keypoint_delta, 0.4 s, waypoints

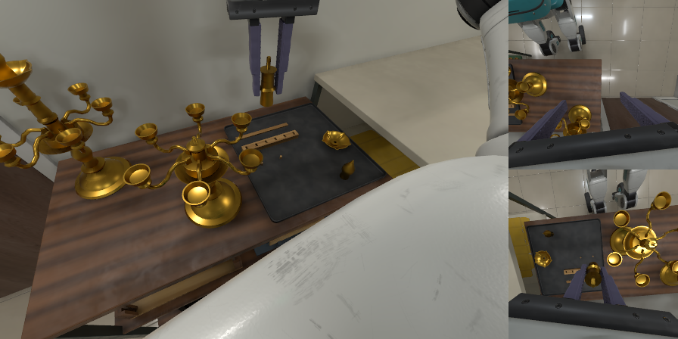R 26 212 375, 1 100 0, -99 0 -16, 33. L -422 153 109, 0 100 0, -85 0 -53, 128. Base. Head -32 52. Camera 476, 0 78 62, 100 0 0

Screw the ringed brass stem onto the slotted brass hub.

R459465466482500516513499487 L500500500500500500500500500 B500500500 E500500
